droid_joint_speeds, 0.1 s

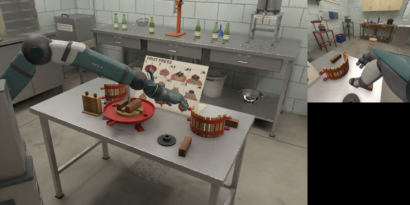R joints 98 34 85 9 54, -10 -729 212, 42 -48 -77, -75 -66 0, 46, tips 15 16 124, 21 78 126, 4 77 125. Torso joints 518. Base. Camera -875 -216 716, 81 -38 -44, -42 -91 1

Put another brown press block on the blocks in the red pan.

[0.00, 0.00, 0.00, 0.00, 0.00, 0.52, 0.000, 0.000, 0.000, 0.000, 0.000, 0.000, 0.000, 0.000, 0.000, 0.000, -0.217, -0.001, 0.07]
